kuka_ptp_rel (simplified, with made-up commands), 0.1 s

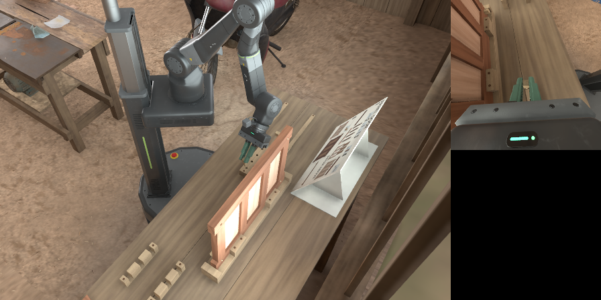R joints 34 51 116 -69 43 -15, 282 -352 904, -41 -48 -77, -71 70 -6, 12. Torso joints 534. Base. Camera 193 -1266 2072, 1 63 -77, 100 -4 -1

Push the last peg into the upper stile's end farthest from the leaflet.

PTP_REL {A1 2.49, A2 -1.57, A3 -0.96, A4 3.32, A5 -1.54, A6 -3.10}
GRIP(0.0)
